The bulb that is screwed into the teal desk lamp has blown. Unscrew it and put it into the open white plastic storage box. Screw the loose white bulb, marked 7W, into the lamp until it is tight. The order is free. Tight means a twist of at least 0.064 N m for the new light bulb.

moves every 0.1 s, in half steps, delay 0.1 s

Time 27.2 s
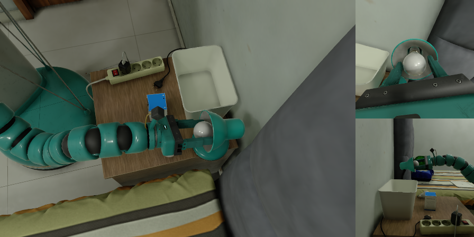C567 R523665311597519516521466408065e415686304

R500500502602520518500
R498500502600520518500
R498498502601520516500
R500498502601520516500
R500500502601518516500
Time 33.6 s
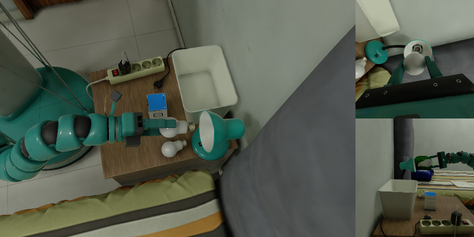C567 R496663316596527509528405487053e396682294

R501532590551538532500
R529528589549542532500
R548522585545542531500
R560512579541542531500
R565506574541542531500
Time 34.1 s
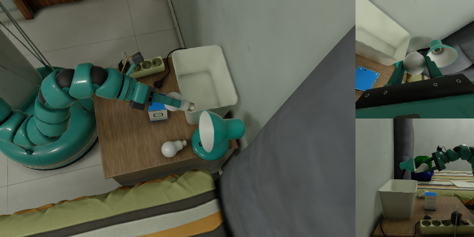C567 R505669337585552493536431438053e416676327

R564504570539544530500
R555508560537542530500
R547508552537540528500
R542510547536540525500
R533516549538542526500
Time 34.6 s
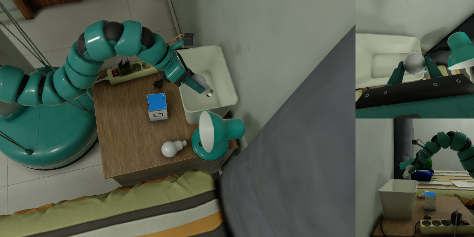C567 R521672352564575487520467408053e436655353

R526524552542544527500
R514526542531534518500
R504524523515518509500
R498520510505506503500
R497508504
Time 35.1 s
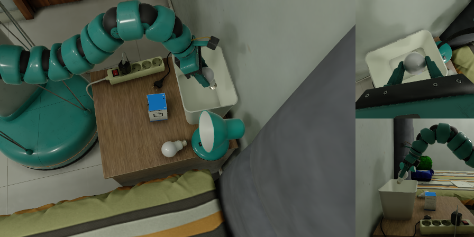C567 R525678360550586491500489401053e443645360

hold
hold
R498528500499500504496
R498560500498500510509
R498588502499500514500
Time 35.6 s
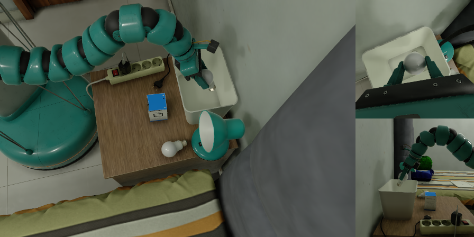C567 R525685360547588490500489401053e443647360

R496600501499500516500
R496592499497500516500
R496576499497500514500
R496558499498500508500
R496542499
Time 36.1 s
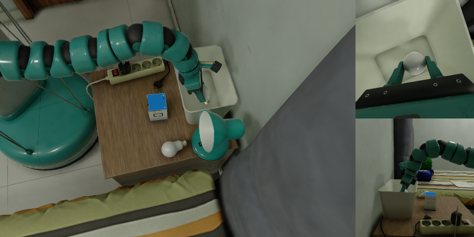C567 R525708360535593489501487401054e447648361

R496534501
R498534502
R498532500
R500524500500500500500
R500514500
